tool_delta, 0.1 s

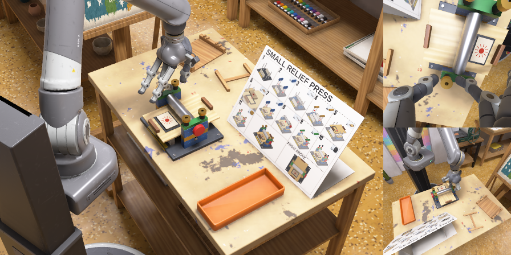R -56 1158 1372, 0 100 0, -74 0 -67, 35, tips 0 -31 176, 30 124 157, 0 28 178, -30 124 158. Base. Camera 1305, 0 71 71, 100 0 0

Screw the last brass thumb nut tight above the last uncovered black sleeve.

R496501488500500500501t500499500i500500500m500500500r500501499 B500500500
